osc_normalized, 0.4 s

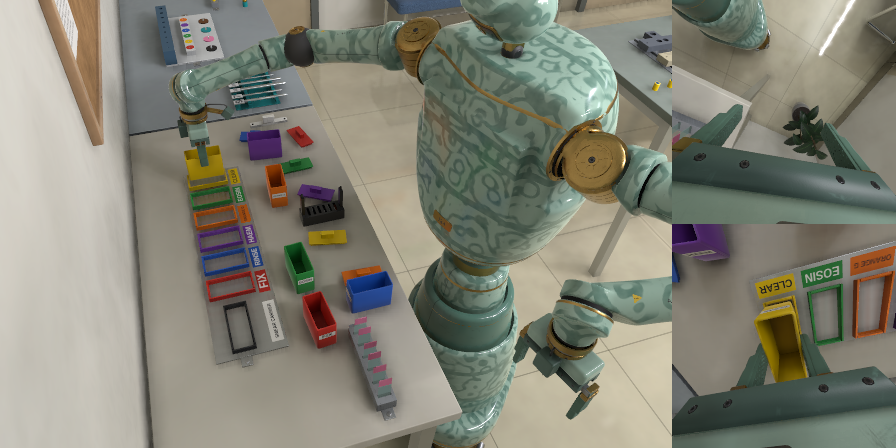R 491 -567 91, 0 0 -100, 26 96 0, 44. L 270 410 178, 1 -1 -100, 0 100 -1, 110. Base. Camera 822 631 1039, -37 -60 -71, -85 53 0

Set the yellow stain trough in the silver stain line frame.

[0.014, 0.015, -0.114, 0.000, 0.000, 0.000, 0.27, 0.000, 0.000, 0.000, 0.000, 0.000, 0.000, -1.00, 0.000, 0.000, 0.000]
